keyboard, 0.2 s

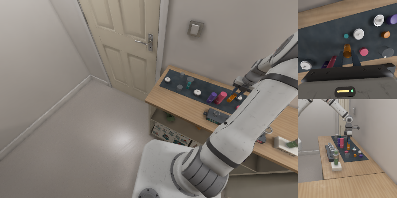R 564 626 464, 0 100 0, 82 0 -58, 25. Base. Camera 1569, 0 83 56, 100 0 0

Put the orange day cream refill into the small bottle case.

> a2 r16 s4 e1 x6
